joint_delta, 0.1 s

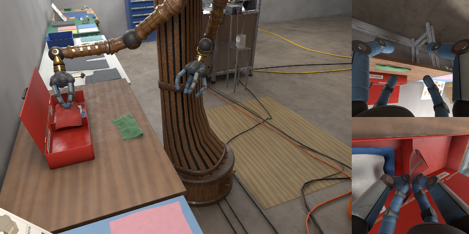R joints -4 -50 124 56 76 -90 -45, -446 -701 972, 44 -40 -80, -6 -91 42, 4, tips 0 -11 180, 12 4 181, 1 13 182, -11 -3 180. L joints -31 -20 -45 126 5 -80 -76, 55 -262 959, -13 -58 -81, 81 41 -42, 99, tips 0 60 179, 59 0 179, 0 -59 179, -60 0 179. Torso joints 531. Base. Camera 654 -1505 1599, -42 75 -51, 88 47 -3

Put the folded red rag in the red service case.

R498495503468507503473496t500516491i476497485m499475485r521503487 L500500500500500500500501t500500500i500500500m500500500r499500500 B500500500
